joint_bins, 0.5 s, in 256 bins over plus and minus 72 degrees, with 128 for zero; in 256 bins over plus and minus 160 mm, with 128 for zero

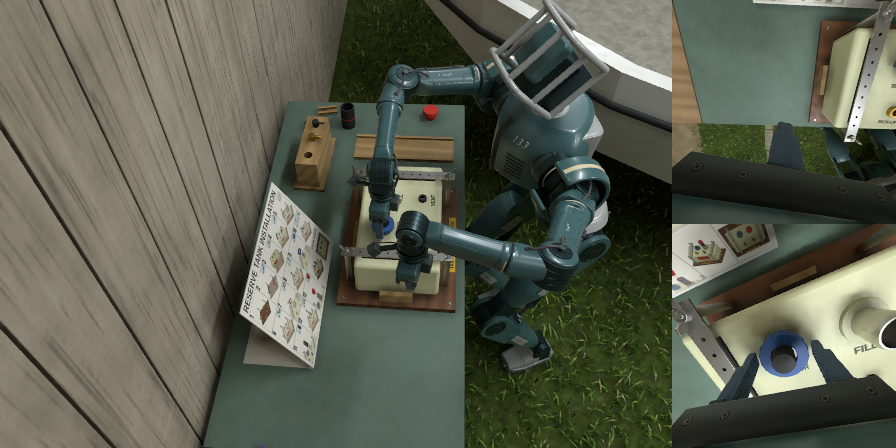R joints 104 3 -103 74 -73 82 96, 482 42 169, -1 0 -100, -48 -88 0, 73. L joints 120 53 -106 84 -73 100 0, 491 331 291, 0 0 -100, -51 -86 0, 0. Torso joints 307. Base. Camera 761 1151 1593, -8 -62 -78, -97 22 -8

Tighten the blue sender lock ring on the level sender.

123 129 135 128 121 133 33 168 128 128 128 128 128 128 128 0 128 128 128 128
